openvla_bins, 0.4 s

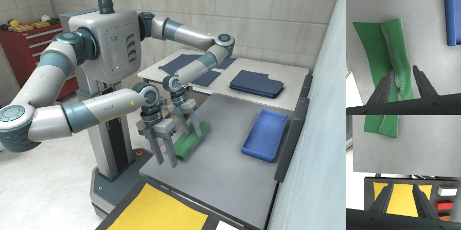R -20 165 803, 25 88 41, 80 5 -60, 49. L 98 88 1066, 39 87 31, 74 -10 -66, 50. Base. Camera 707, -3 -83 -55

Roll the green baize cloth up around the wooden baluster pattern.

128 128 128 128 128 128 98 135 126 121 176 84 190 109 128 128 128
